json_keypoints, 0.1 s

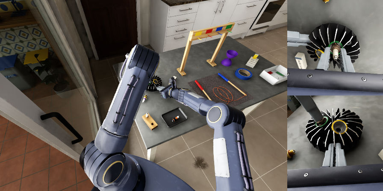R 638 263 830, 31 83 -47, 94 -35 0, 3. L 629 346 874, 29 -10 -95, 1 99 -10, 21. Camera 46 34 1531, 54 32 -78, 51 -86 -1
{"right": {"points": [601.8, 163.1, 885.8, 627.8, 266.6, 829.7, 649.0, 258.7, 829.6]}, "left": {"points": [593.5, 357.6, 988.3, 628.7, 366.2, 872.1, 628.4, 325.3, 876.3]}}

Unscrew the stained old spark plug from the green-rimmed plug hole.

{"right": {"points": [601.7, 163.0, 886.0, 629.0, 266.0, 829.8, 647.8, 259.0, 829.8]}, "left": {"points": [593.6, 358.6, 988.3, 638.7, 365.0, 875.4, 619.0, 328.9, 873.0]}}
